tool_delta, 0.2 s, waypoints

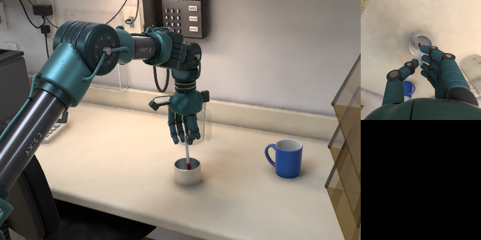R -9 622 1279, 0 100 0, -37 0 93, 3, tips 0 -13 144, 35 6 146, 12 10 147, -12 6 146, -35 6 146. Camera 765, -2 41 91, 100 5 0

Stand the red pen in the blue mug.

R491496430500501500497t500508496i500500500m500497498r500500500l500500500
